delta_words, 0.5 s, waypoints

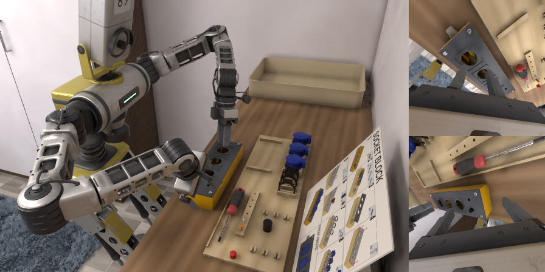R -33 607 746, 21 84 50, -33 54 -77, 110. L 42 600 976, -8 98 -18, 30 -15 -94, 43. Base. Camera 707, -2 51 86, 100 4 0

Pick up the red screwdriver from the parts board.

R left 16 up 3 near 13 tipaway 3 ccw 39 tipright 42 open 1 L right 9 up 1 near 49 tipnear 1 ccw 57 tipleft 17 B500500500
